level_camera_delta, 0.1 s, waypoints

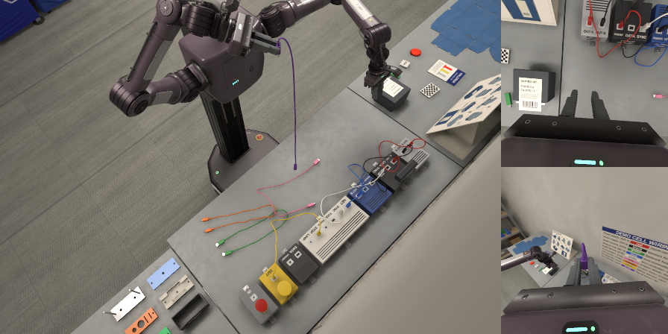R -5 682 711, 90 41 -13, -14 0 -99, 12. L 418 1225 957, 17 97 -19, -75 0 -67, 26. Base. Camera 1438, -9 88 46, 99 10 0

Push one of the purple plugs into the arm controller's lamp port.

R500501500500500500488 L500500500500500500500 B500501500
